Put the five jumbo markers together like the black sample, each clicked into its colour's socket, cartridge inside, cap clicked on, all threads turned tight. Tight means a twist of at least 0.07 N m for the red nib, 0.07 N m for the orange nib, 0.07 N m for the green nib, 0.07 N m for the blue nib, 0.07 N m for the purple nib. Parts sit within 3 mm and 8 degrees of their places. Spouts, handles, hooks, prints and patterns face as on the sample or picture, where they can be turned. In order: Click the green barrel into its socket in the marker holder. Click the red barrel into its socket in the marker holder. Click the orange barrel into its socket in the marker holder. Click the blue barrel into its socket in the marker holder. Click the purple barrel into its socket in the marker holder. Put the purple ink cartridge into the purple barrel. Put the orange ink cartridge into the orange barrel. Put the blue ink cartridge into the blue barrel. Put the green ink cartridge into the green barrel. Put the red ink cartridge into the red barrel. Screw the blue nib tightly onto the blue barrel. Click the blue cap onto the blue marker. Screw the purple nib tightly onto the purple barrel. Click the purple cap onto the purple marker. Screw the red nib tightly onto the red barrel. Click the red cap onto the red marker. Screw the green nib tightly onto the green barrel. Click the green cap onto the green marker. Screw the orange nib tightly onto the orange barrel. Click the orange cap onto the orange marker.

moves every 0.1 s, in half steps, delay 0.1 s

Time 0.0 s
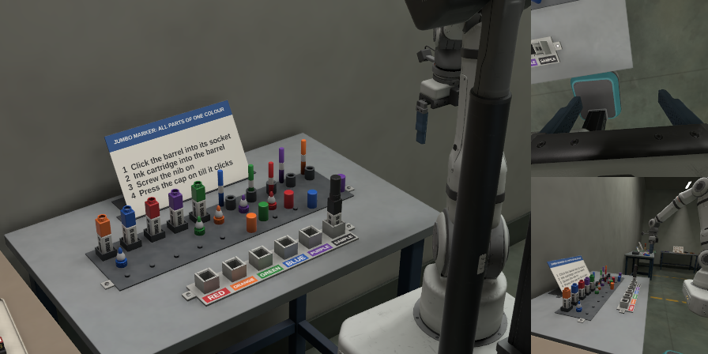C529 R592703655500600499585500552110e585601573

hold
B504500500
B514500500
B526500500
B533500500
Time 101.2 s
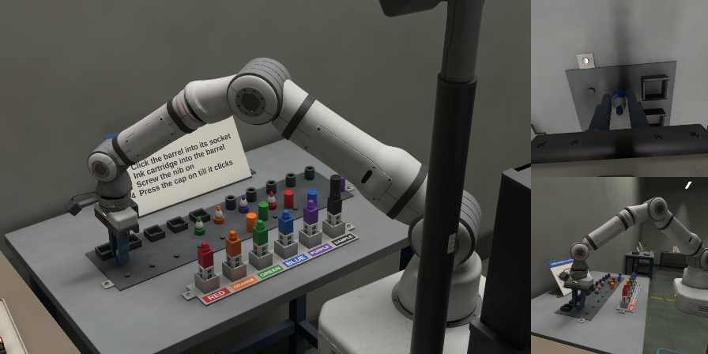C529 R421750614501600500440500580023e497641587

R580428508500460500500
R591438510500454500500
R597450510501450499500
R601458511500448497500
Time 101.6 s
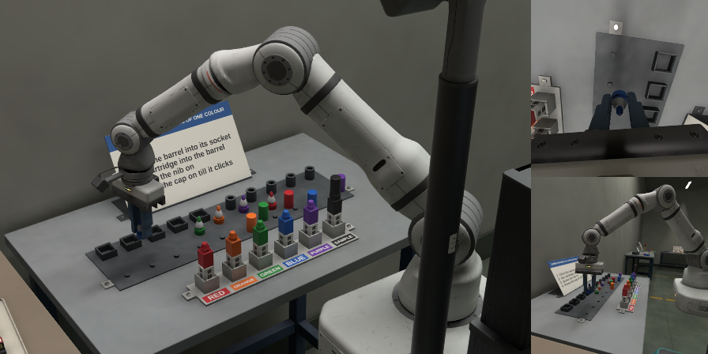C529 R435737615500600500423500564023e508628586

R602462510499446499500
R605466510499446499500
R607470511500446500500
R607472511501446499500
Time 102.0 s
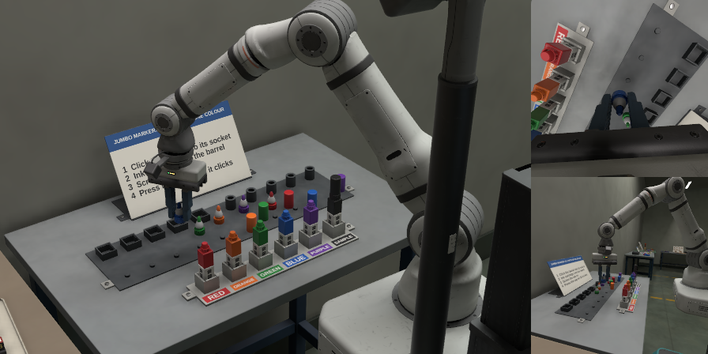C529 R458729618500600500404500527023e527613584

R607474511501446499500
R607474511501444499500
R608478509500444500500
R607482511500444500500
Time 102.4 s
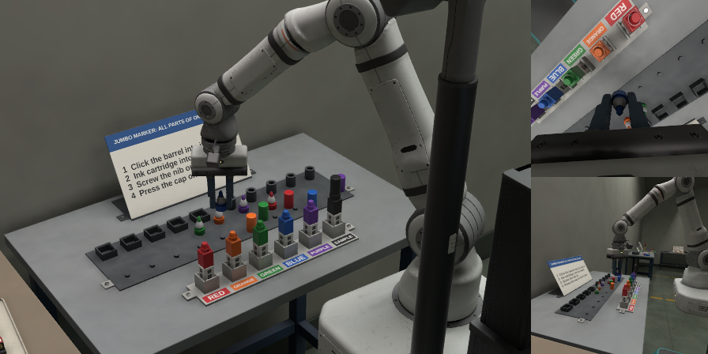C529 R476724620500600500400500494023e538607581

R609488511500444497500
R607494511500446497500
R590506509501454499500
R564518507500466500500
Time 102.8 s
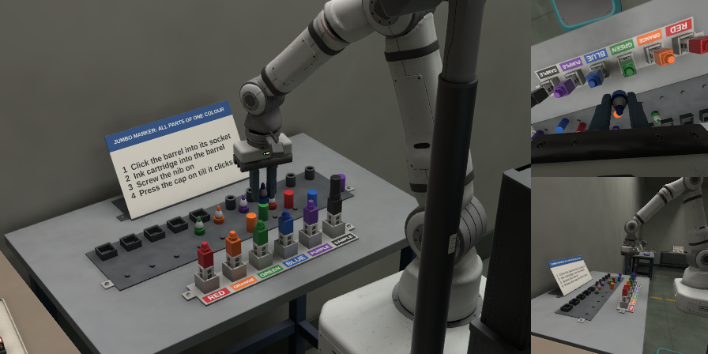C529 R501721622500600500412500453023e555601576

R537522504501480499500
R517520502499490499500
R506512500500496500500
hold
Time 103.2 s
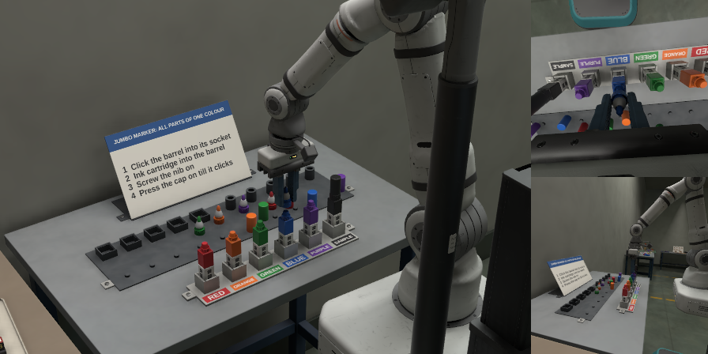C529 R507725623501600500418500442023e556601577

hold
hold
R499510501
R499520501
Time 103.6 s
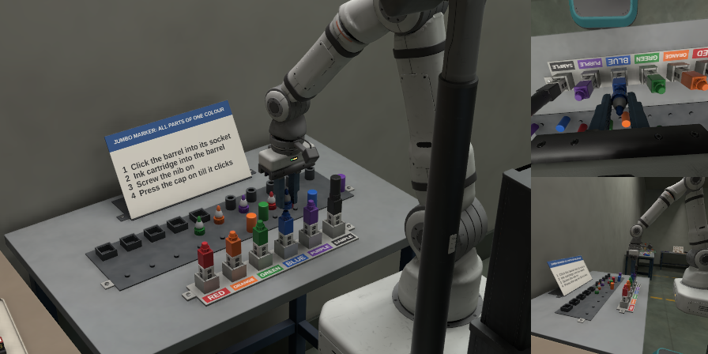C529 R508726623500600500419500442023e555601578

R499524499
R499520499
R500516500
R500512500
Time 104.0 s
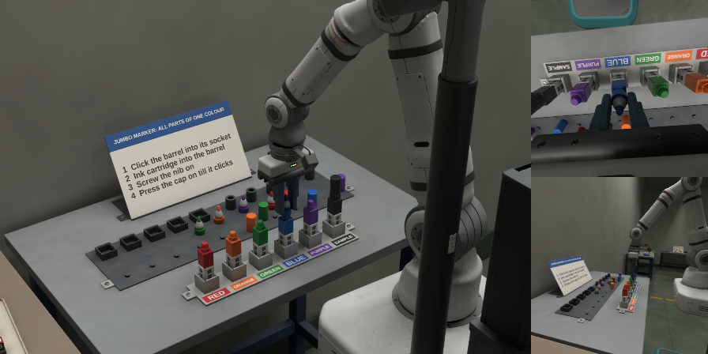C529 R507730622500600500418500442023e553602580

R500506500
R500506500
hold
hold
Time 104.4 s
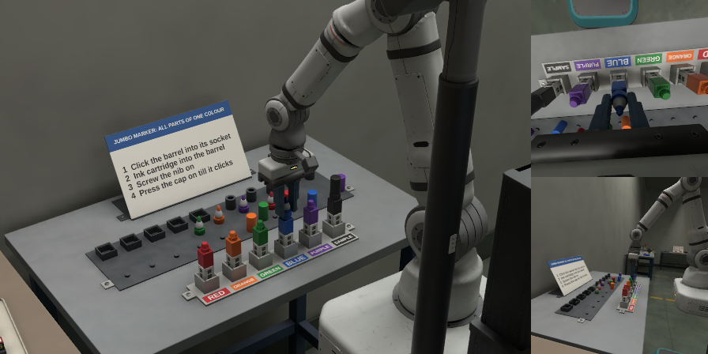C529 R507731622500600500418500442023e552602580

R500506500500546500500
R500506500500594500500
R500506500500622500500
R500506500500624500500
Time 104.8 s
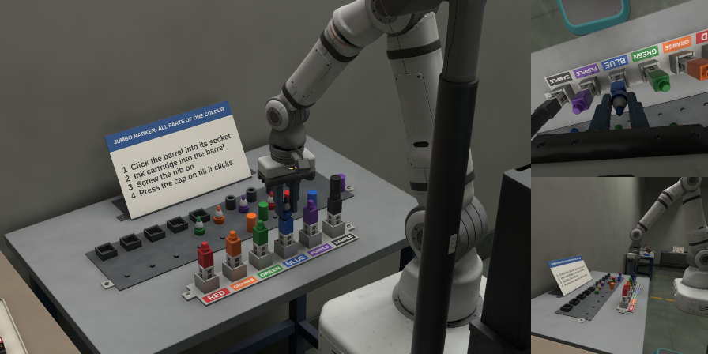C529 R507731622500600500402500478023e552602580

R500506500500622500500
R499506501500622500500
R499506501499624501500
R500506500499624501500
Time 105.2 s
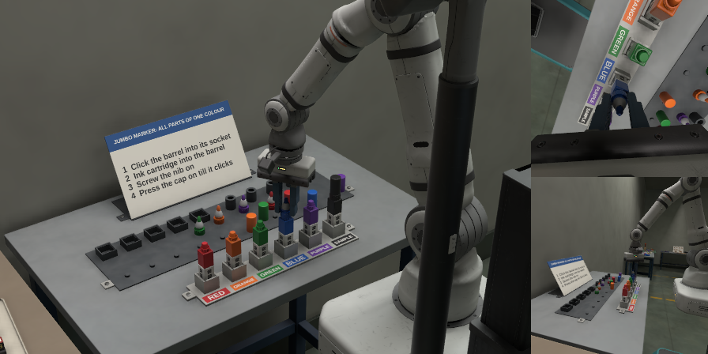C529 R507731622501600500418500558023e552602580

R500506500499624501500
R500506500500624500500
R500506500500624500500
R500506500500624500500
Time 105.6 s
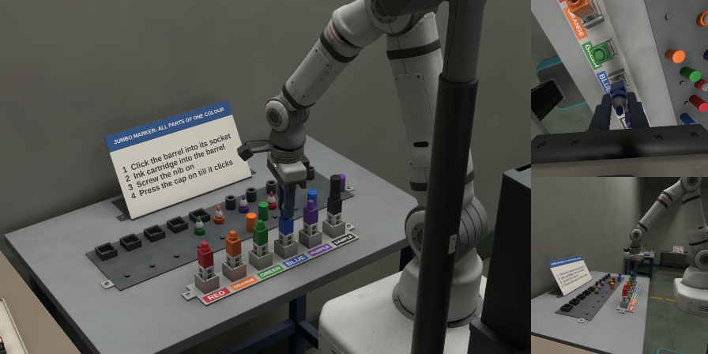C529 R507731622500600500489500599023e552602580

R500506500499624501500
R500506500499624501500
R500506500499624501500
R500506500499622499500
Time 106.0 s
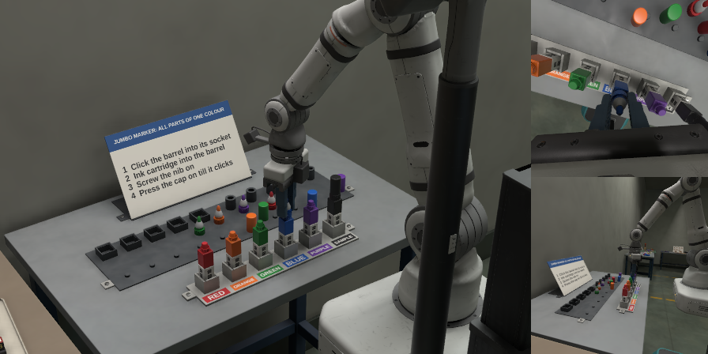C529 R507731623500600500567500574023e552602580

R500506500497622500500
R500506500499624501500
R500506500500624500500
R500506500500624500500
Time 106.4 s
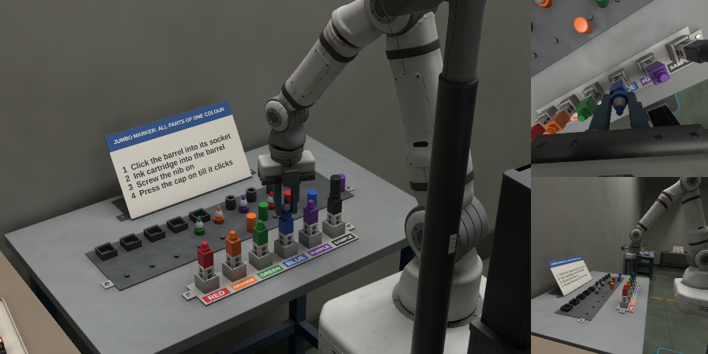C529 R508731623501600500600499499023e552602580

R499506499500624500500
R499506499499624501500
R499506499499624501500
R499506501500624500500
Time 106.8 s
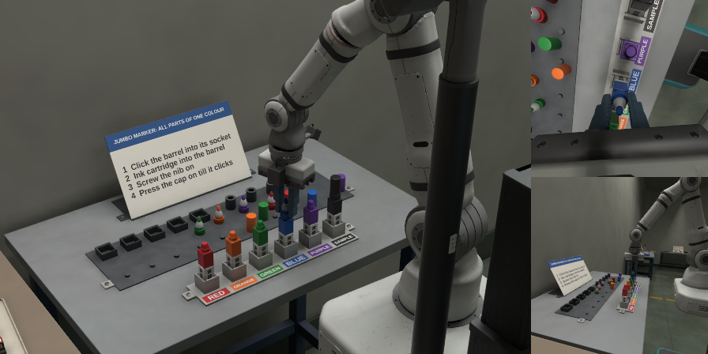C529 R508731623501600500573499432023e552602580

R499506501500624500500
R499506501500624500500
R500506500501624501500
R500506500500616500500
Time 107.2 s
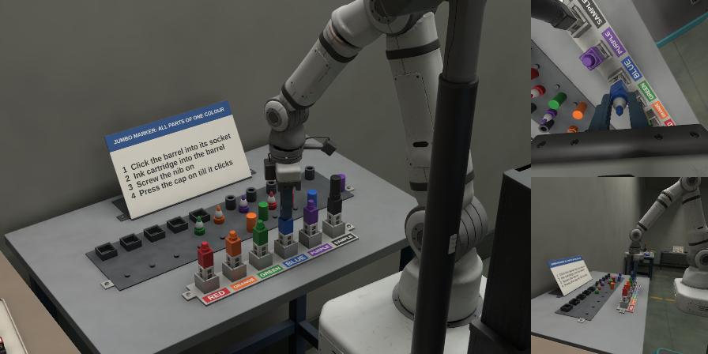C529 R508731623501600499487499401023e552602580

R499506501500576500500
R499506501500532500500
hold
hold
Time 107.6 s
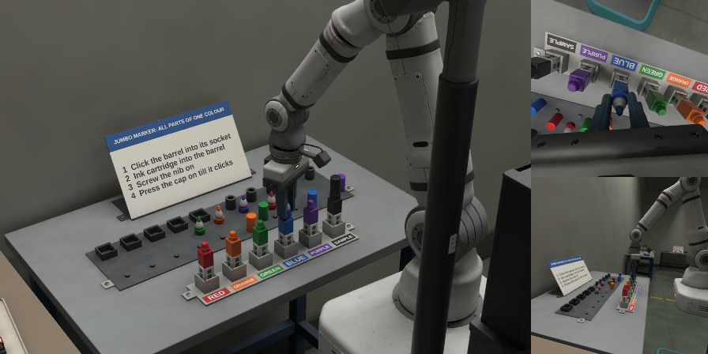C529 R508731623501600499447500415023e552602581

R500500500
hold
hold
hold
R499500501500500500510
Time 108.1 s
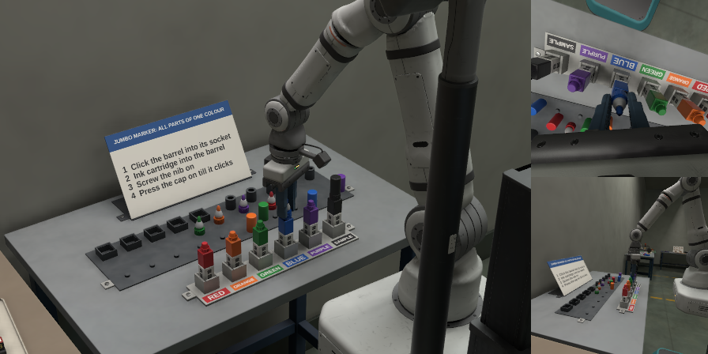C529 R508731623500600500446500416023e552602580

R499500501500500500507
hold
hold
R501500499500498500500
R500500500500462500500
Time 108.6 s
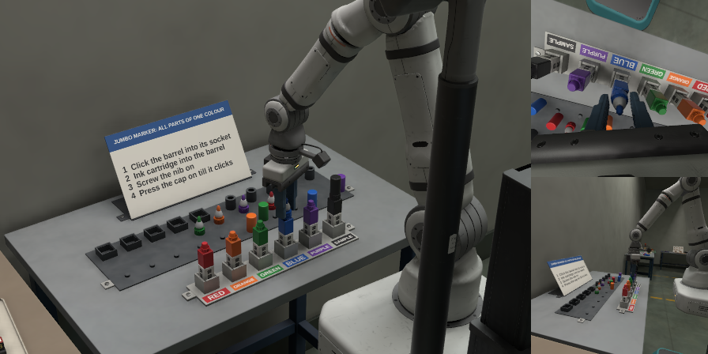C529 R507731623500600500446500416030e552602580

R500498500500412500500
R500498500500380500500
R500498500500372500500
R500500500500370500500
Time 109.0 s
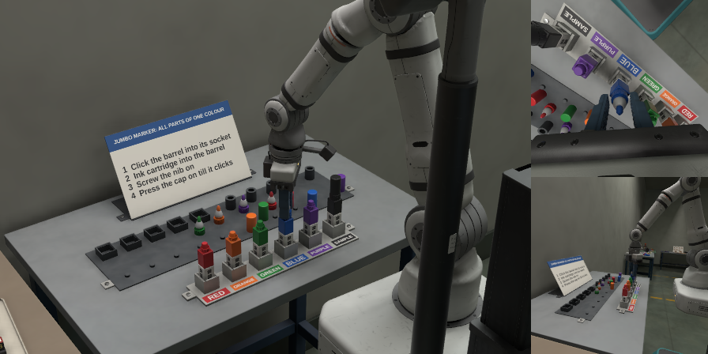C529 R507731623501600500503500400030e552602580

R500500500500370500500
R500500500500370500500
R500500500500370500500
R500500500500370500500
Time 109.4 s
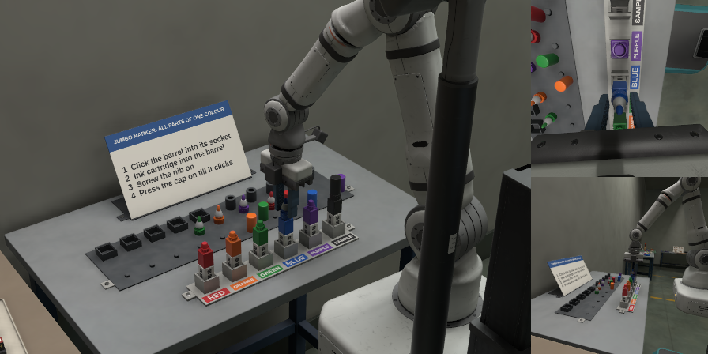C529 R507731623501600500580499440030e552602580

R500500500500370500500
R500500500500370500500
R500500500500370500500
R501500499500370500500
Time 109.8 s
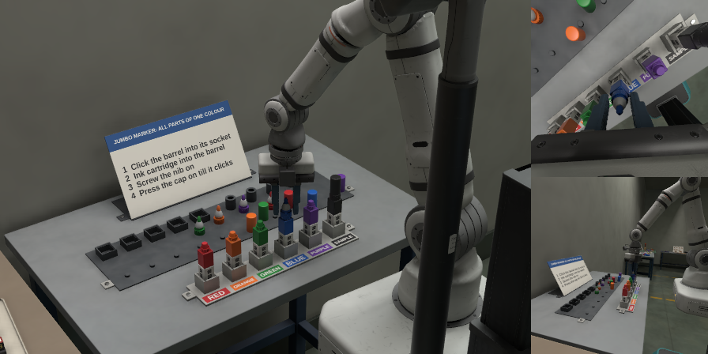C529 R507731623501600500597499525030e552602580

R501500499500370500500
R500498500500370500500
R500498500500370500500
R500500500500370500500
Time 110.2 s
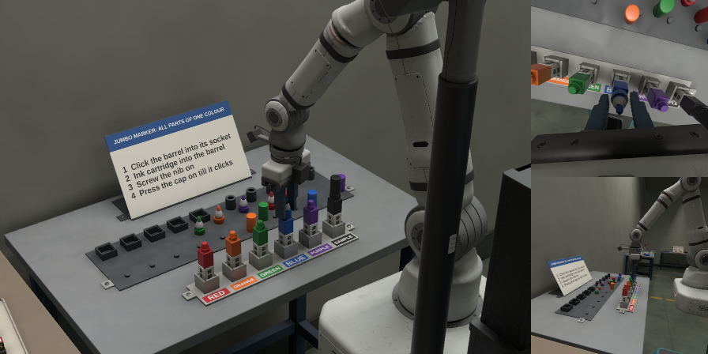C529 R507731623500600500550500586030e552602580

R500500500500370500500
R500500500500370500500
R500500500500370500500
R500500500500370500500
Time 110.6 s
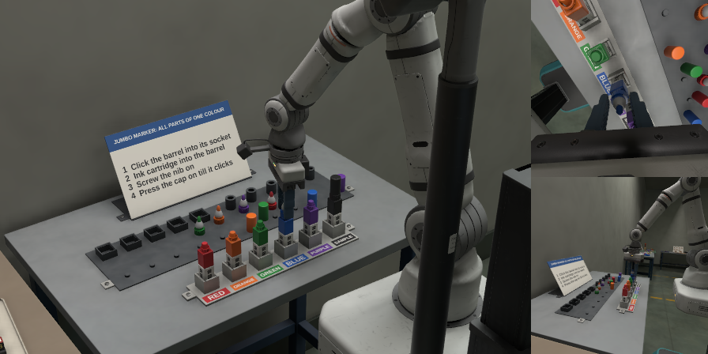C529 R507731623501600499454501589030e552602580

R500500500501370501500
R500500500501370501500
R500500500500370500500
R500500500501370499500
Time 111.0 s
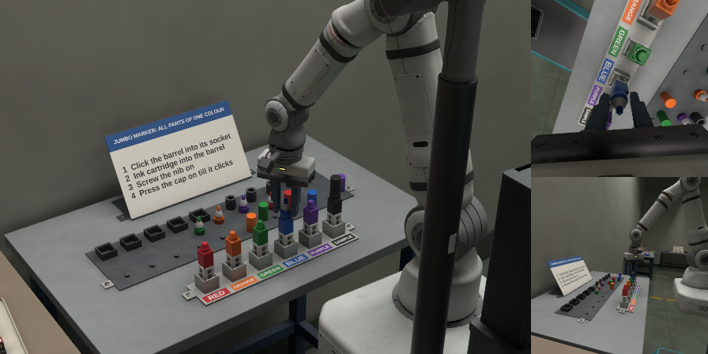C529 R507731623500600500402500519030e552602580

R500500500500372500488
R501498499500410500500
R500498500500458500500
hold
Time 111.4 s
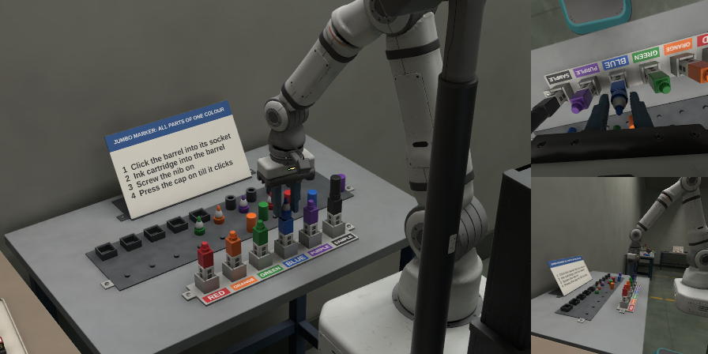C529 R507731623501600500414501449023e552602580

hold
hold
R500500500500550500500
R500502500500600500500
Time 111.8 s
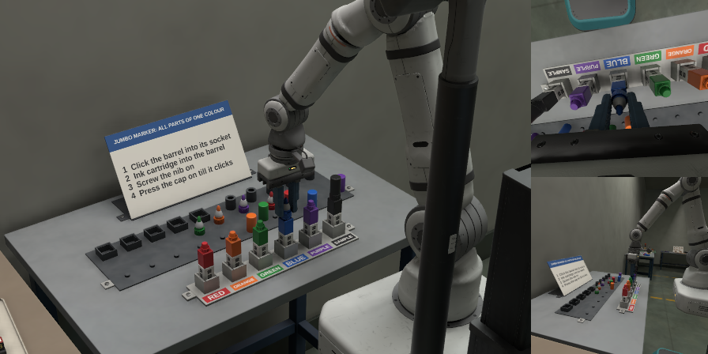C529 R507731623501600500410501457023e552602580

R500502500500628500500
R500502500500630500500
R500502500501630501500
R500502500501630501500
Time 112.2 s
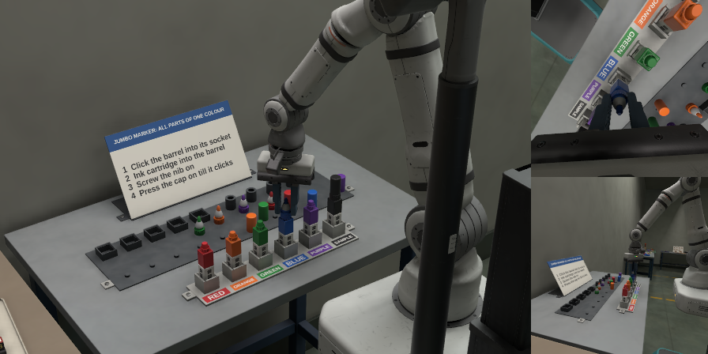C529 R507731623501600500405501532023e552602580

R500502500500630500500
R499502501499630501500
R499502501500630500500
R500502500500630500500
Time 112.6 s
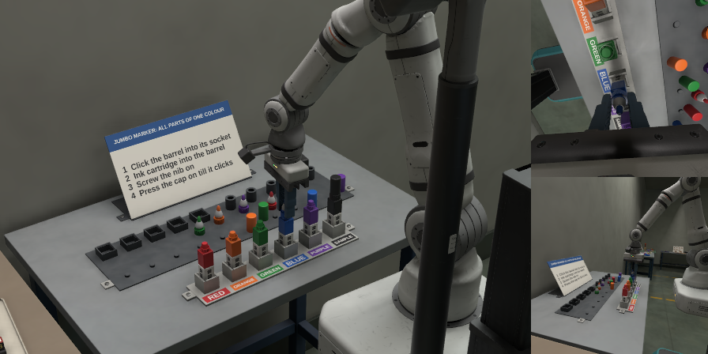C529 R507731623501600499466501594023e552602580

R500502500500630500500
R500502500501630501500
R500502500501630501500
R500502500500630500500
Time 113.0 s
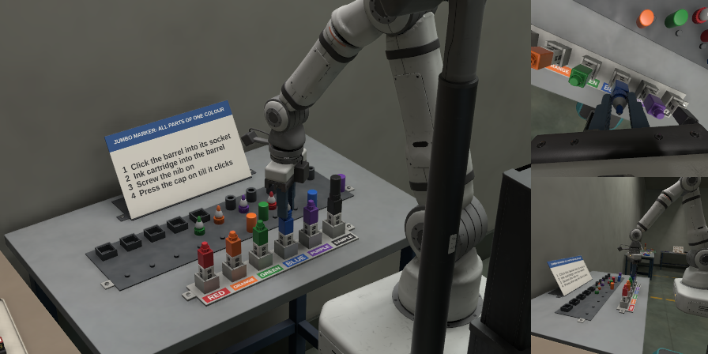C529 R507731623501600500552500585023e552602580

R500502500500632500500
R500502500500632500500
R500502500500630500500
R500502500499630501500
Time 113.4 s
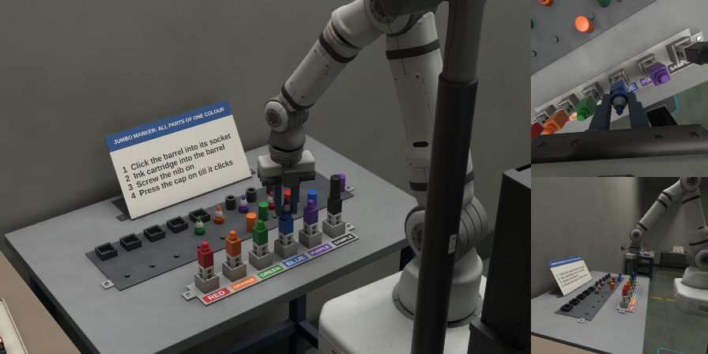C529 R507731623501600500600499501023e552602580

R500502500500630500500
R500502500500630500500
R500502500500630500500
R500502500501630501500
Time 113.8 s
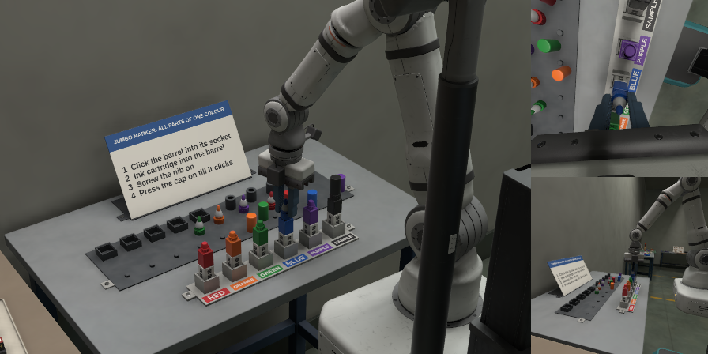C529 R507731623501600500563499422023e552602581

R500502500500630500500
R500502500500630500500
R499502501500630500500
R499502501501622501500
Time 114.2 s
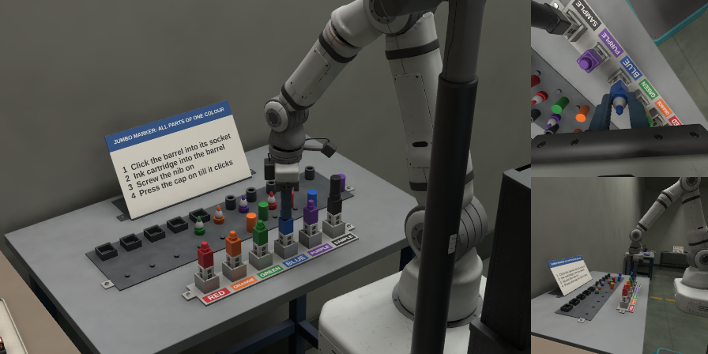C529 R508731623501600499490500401023e552602581

R499502501501582501500
hold
R500502500500506500500
hold
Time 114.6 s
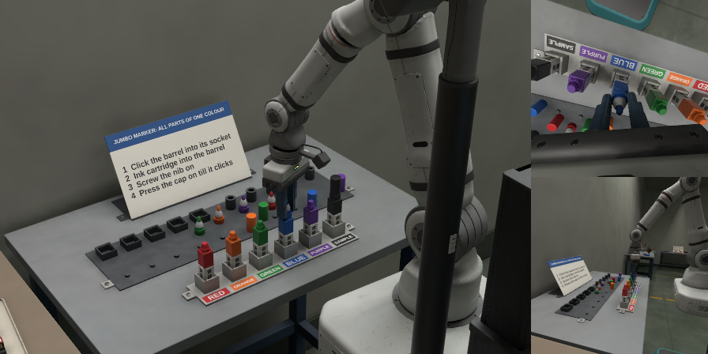C529 R507731623501600500445500416023e552602581

hold
R500502500500500500510
R500502500500500500507
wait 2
R500500500500472500500
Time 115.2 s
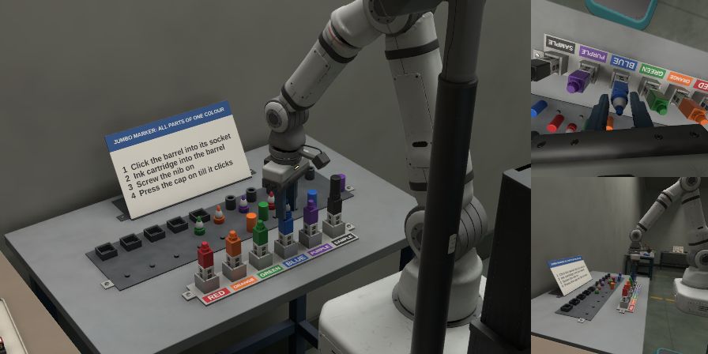C529 R507732623501600500445500417030e552602581

R500498500500424500500
R500498500500386500500
R500498500500372500500
R500500500500370500500
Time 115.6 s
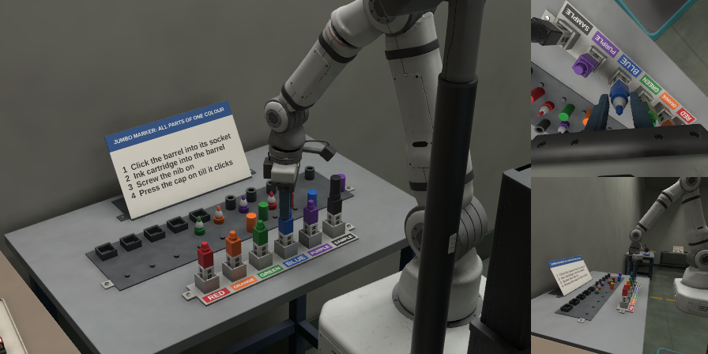C529 R507731623501600500507500400030e552602581

R500500500500370500500
R500500500500370500500
R500498500500370500500
R500498500500368500500
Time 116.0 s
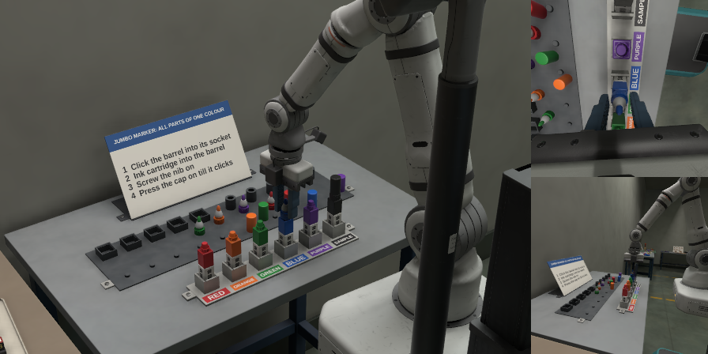C529 R507731623501600500582499443030e552602580

R500500500500368500500
R500500500500370500500
R500500500500370500500
R500500500500370500500
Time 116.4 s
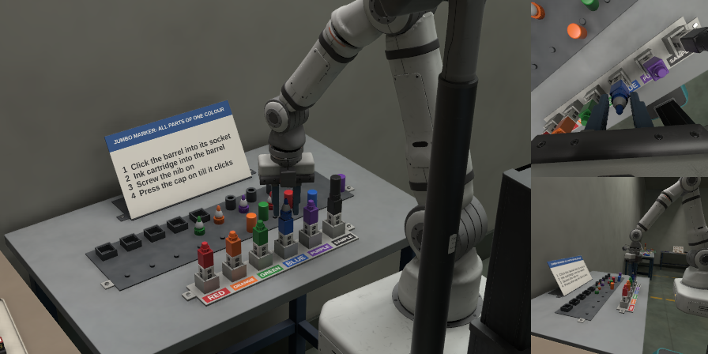C529 R507731623500600500595500530030e552602580

R500500500500370500500
R500500500500370500500
R500500500500370500500
R500500500500370500500
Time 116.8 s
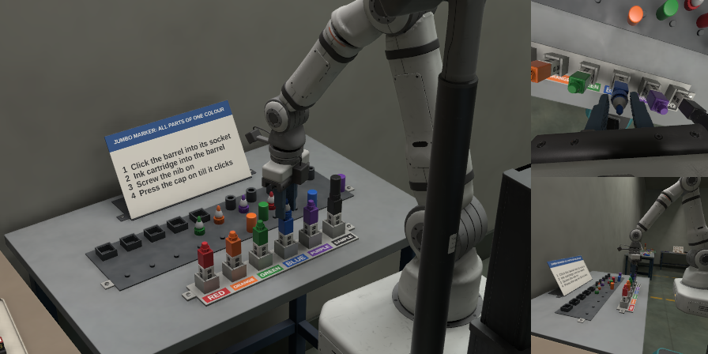C529 R507731623500600500536500593030e552602581

R500500500500370500500
R500500500501370499500
R501500499501370499500
R501500499500370500500
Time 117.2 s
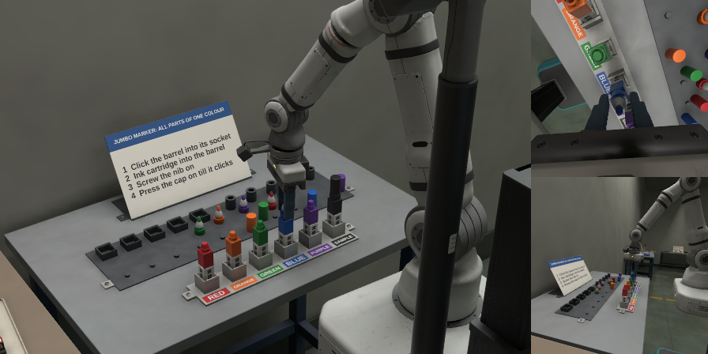C529 R507731623501600500460500592030e552602581

R500498500500370500500
R500498500500370500500
R500500500500368500500
R500500500500368500500
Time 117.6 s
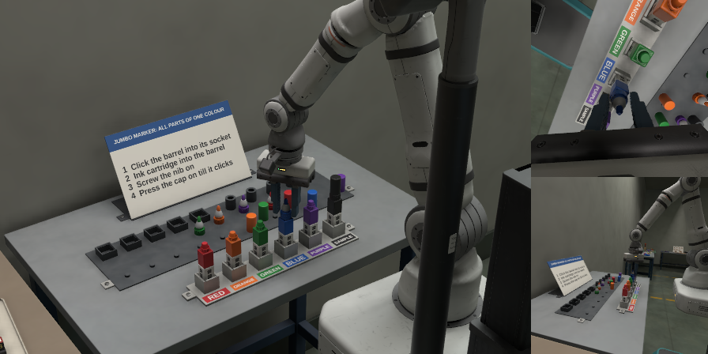C529 R507731622501600500401501514030e552602580

R500500500500370500500
R500500500500398500488
R500500500500444500500
hold
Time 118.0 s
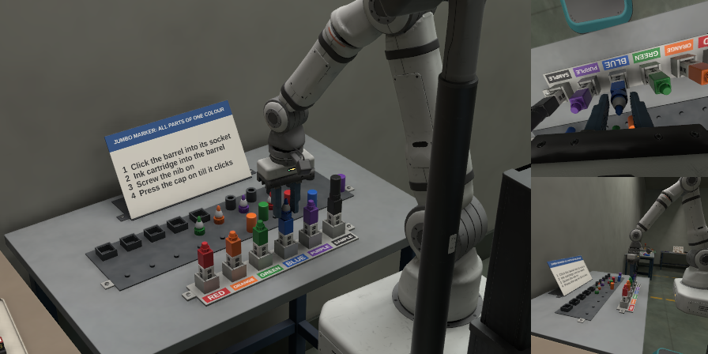C529 R507731623501600500413501450030e552602580

hold
hold
hold
hold
hold
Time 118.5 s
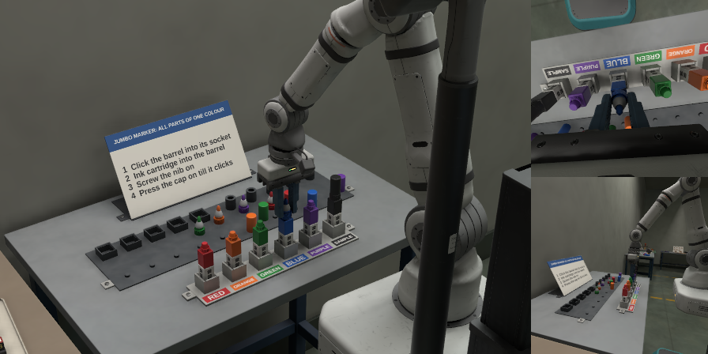C529 R507731623501600500415501447023e552602580

hold
R500500500500508500500
R500500500500550500500
R500500500500596500500
R500502500499624501500
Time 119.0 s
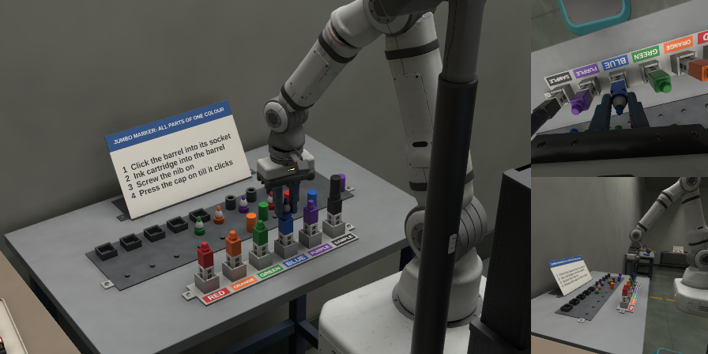C529 R507731623501600500403501477023e552602581

R500502500499630501500
R500502500500630500500
R500502500500630500500
R500502500500630500500
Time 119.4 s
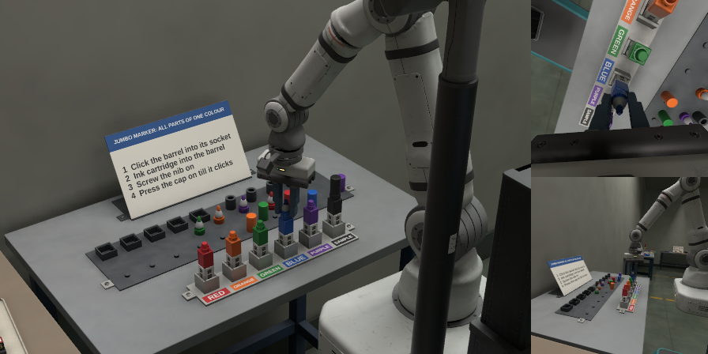C529 R507731623501600500421501561023e552602581

R500502500501630501500
R500502500500630500500
R500502500500630500500
R499502501500630500500
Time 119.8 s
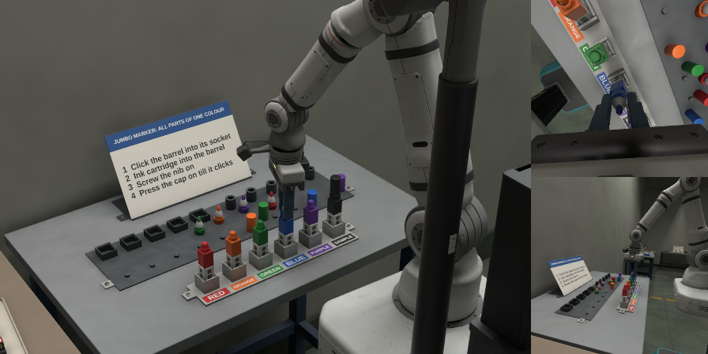C529 R508732623501600500487501599023e552602581

R499502501501630501500
R499502501501632501500
R500502500501632501500
R500502500500630500500
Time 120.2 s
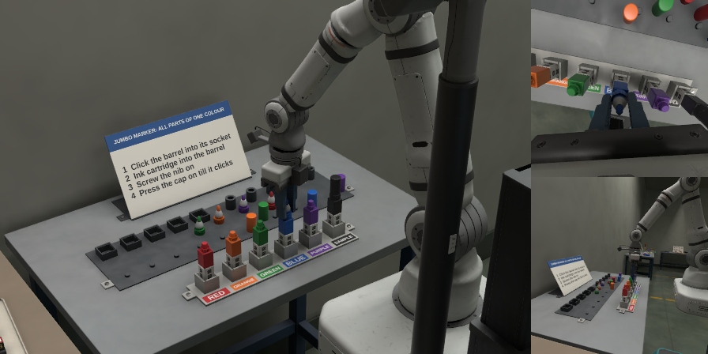C529 R507732623501600500578500563023e552602581

R500502500500630500500
R500502500500630500500
R500502500500630500500
R500502500500630500500
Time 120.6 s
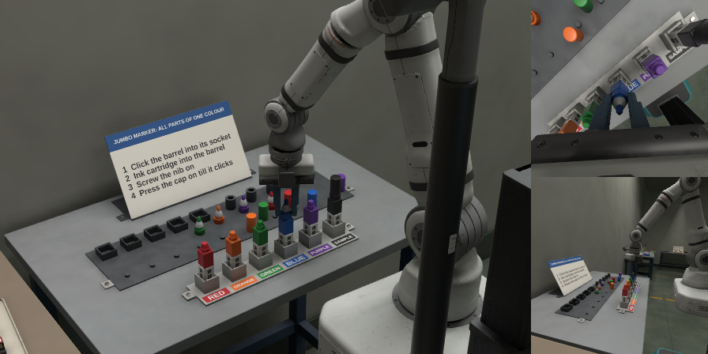C529 R507732623501600500598499479023e551602581

R500502500500630500500
R500502500501630501500
R500502500501630501500
R500502500500630500500
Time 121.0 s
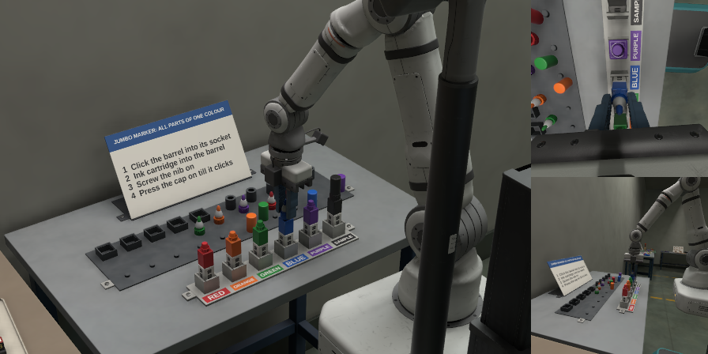C529 R507732622501600500544500410023e551602581

R499502501499630501500
R499502501501630501500
R500502500501622501500
R500502500500582500500
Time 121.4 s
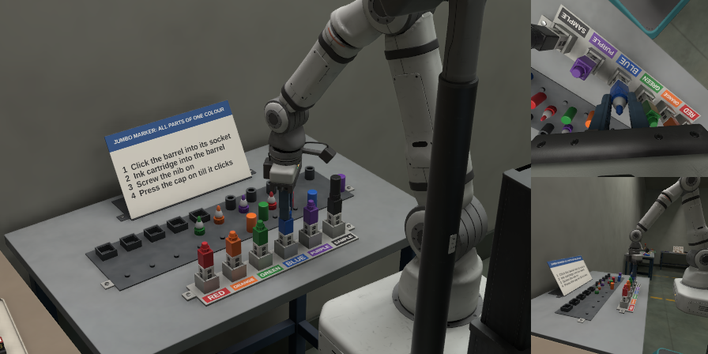C529 R507732622501600500468500405023e551602581

hold
hold
hold
R500502500500500500510
R500502500500500500507
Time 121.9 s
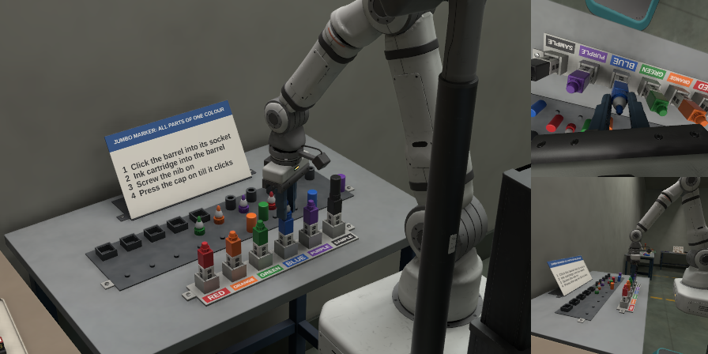C529 R507732623501600500445500416023e551602581

hold
hold
R500498500500472500500
R500496500500424500500
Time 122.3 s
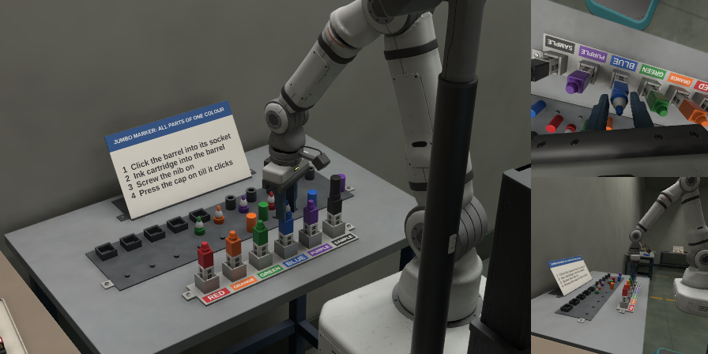C529 R507732622501600499446500416030e551602581

R500496500501386501500
R500498500501372501500
R500500500500370500500
R500500500500370500500
